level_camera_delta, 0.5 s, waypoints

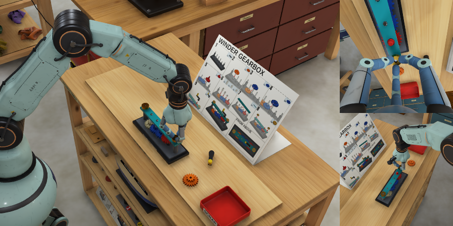R 43 1108 1044, 0 100 0, 98 1 -19, 14, tips 0 -14 144, 13 7 144, -14 7 144. Base. Camera 1222, 1 69 72, 100 -2 0

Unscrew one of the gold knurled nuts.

R499503499500363499486t500506497i489494494m511495494 B500500500
